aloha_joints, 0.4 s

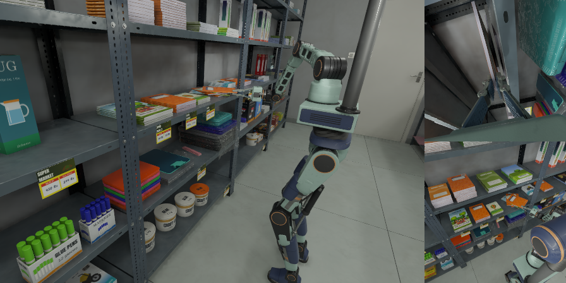R joints 60 73 11 82 -85 -76 113, 618 -310 973, 92 40 0, 0 -1 -100, 6. Torso joints 422. Base. Camera -66 1200 1263, 45 -81 -38, -86 -51 5
[1.044, 1.275, 0.198, 1.430, -1.490, -1.327, 1.977, 0.05, 0.422, 0.000, 0.000, 0.000]

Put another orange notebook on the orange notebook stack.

[1.050, 1.231, 0.206, 1.462, -1.482, -1.335, 1.983, 0.00, 0.422, 0.000, 0.000, 0.000]
